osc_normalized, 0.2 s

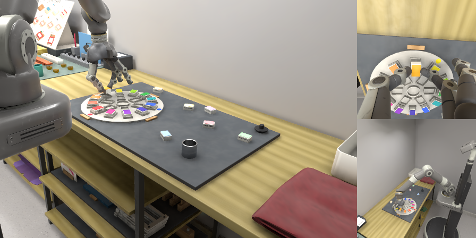R 572 322 68, 6 -4 -100, 100 -6 6, 21, tips 0 -24 175, 30 95 176, 0 20 177, -30 100 175. Base. Camera -212 -668 492, 72 56 -41, 63 -77 4

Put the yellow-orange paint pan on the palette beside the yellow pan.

[0.000, 0.005, -0.010, 0.002, 0.002, -0.016, 0.92, 0.000, 0.000, 0.000, 0.000, 0.000, 0.000, 0.000, 0.000, 0.000, 0.000, 0.000, 0.000, 0.000, 0.000, 0.000]
